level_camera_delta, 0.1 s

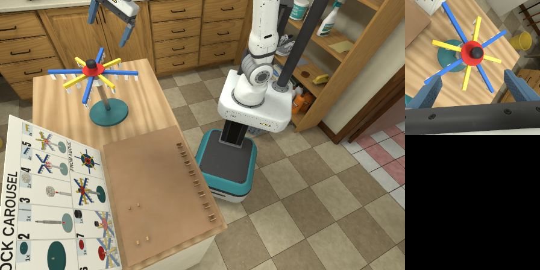R -269 364 663, -49 87 -10, -84 -43 33, 100. Base. Camera 1605, 7 80 60, 100 -9 0

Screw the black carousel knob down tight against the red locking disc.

done
